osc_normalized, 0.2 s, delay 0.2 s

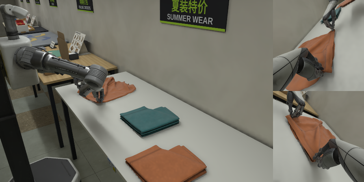R 489 -150 839, 4 3 -100, 82 57 5, 0, tips 21 60 129, 31 62 138, 5 46 130, -11 49 129. L 479 154 842, 2 -2 -100, -71 71 -3, 0, tips 17 -42 135, 26 -55 136, 8 -57 136, -11 -51 131. Base. Camera -158 -1598 1587, 52 75 -40, 81 -58 -4

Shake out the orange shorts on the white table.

[0.000, 0.000, 0.000, 0.000, 0.000, 0.000, 1.00, 0.000, 0.000, 0.000, 0.000, 0.000, 0.000, 0.000, 0.000, 0.000, 0.000, 0.000, 0.000, 0.012, -0.012, 0.125, 0.029, 0.030, 0.002, 1.00, 0.000, 0.000, 0.000, 0.000, 0.000, 0.000, 0.000, 0.000, 0.000, 0.000, 0.000, 0.000, 0.000, 0.000, 0.000]
